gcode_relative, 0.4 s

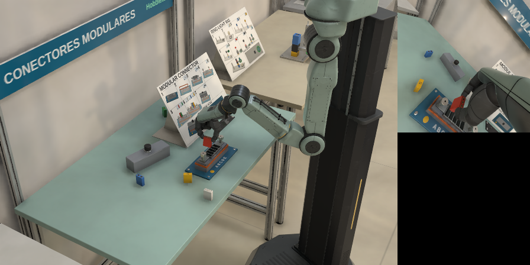R 358 -290 153, -8 -10 -99, 47 -88 5, 16, tips 20 31 149, 21 79 150, 8 54 76, -13 51 67. Base. Camera 1388 1144 1335, -47 -69 -55, -82 57 -1

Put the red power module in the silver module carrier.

G91 G1 X-6.1 Y-9.2 Z-31.1 A0.4 B3.2 C-4.2 S1.1
